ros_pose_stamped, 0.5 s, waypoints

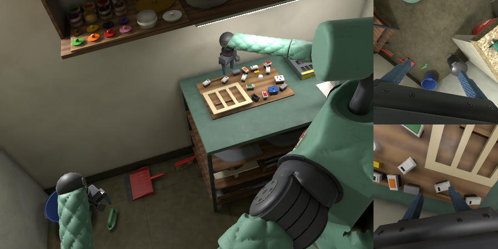R 829 -578 921, 0 -1 -100, 5 100 -1, 59. L 649 500 1093, 0 0 -100, 0 100 0, 110. Base. Camera 16 539 2076, 49 -43 -76, -76 -64 -12
right_pose: {position: {x: 0.8290, y: -0.5775, z: 0.9208}, orientation: {x: 0.027, y: 1.000, z: -0.004, w: 0.000}}
right_gripper: {position: 0.0587}
left_pose: {position: {x: 0.6492, y: 0.4996, z: 1.0934}, orientation: {x: -0.001, y: -1.000, z: 0.000, w: 0.002}}
left_gripper: {position: 0.1100}
base: {forward: 0.0000, left: 0.0000, turn_left: 0.000}

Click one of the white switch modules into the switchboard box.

right_pose: {position: {x: 0.8391, y: -0.5585, z: 0.9068}, orientation: {x: -0.014, y: 1.000, z: -0.002, w: 0.002}}
left_pose: {position: {x: 0.6492, y: 0.4988, z: 1.0936}, orientation: {x: -0.001, y: -1.000, z: 0.000, w: 0.001}}
base: {forward: 0.0000, left: 0.0001, turn_left: 0.001}
